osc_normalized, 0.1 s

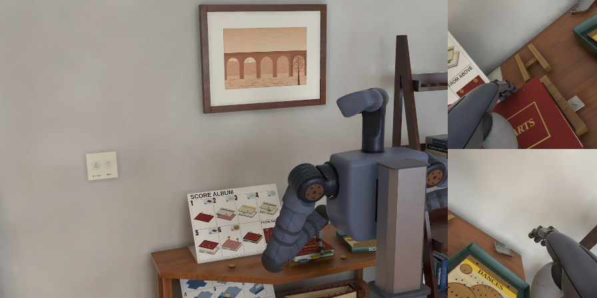R 451 -280 132, 53 -3 -85, 85 -5 53, 96, tips 15 -31 111, 21 125 112, 4 126 113, -12 125 109, -29 121 88. L 442 14 51, 7 -4 -100, -100 -1 -7, 96, tips 16 24 117, 21 -118 117, 5 -118 118, -13 -118 116, -28 -110 98. Base. Camera -1315 901 886, 94 -27 -20, -28 -96 -3

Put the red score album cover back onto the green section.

[0.000, 0.000, 0.000, 0.000, 0.000, 0.000, -1.00, 0.000, 0.000, 0.000, 0.000, 0.000, 0.000, 0.000, 0.000, 0.000, 0.000, 0.000, 0.000, 0.000, 0.000, 0.000, 0.000, 0.000, -0.010, 0.000, 0.000, 0.000, -1.00, 0.000, 0.000, 0.000, 0.000, 0.000, 0.000, 0.000, 0.000, 0.000, 0.000, 0.000, 0.000, 0.000, 0.000, 0.000, 0.000, 0.000, 0.000]
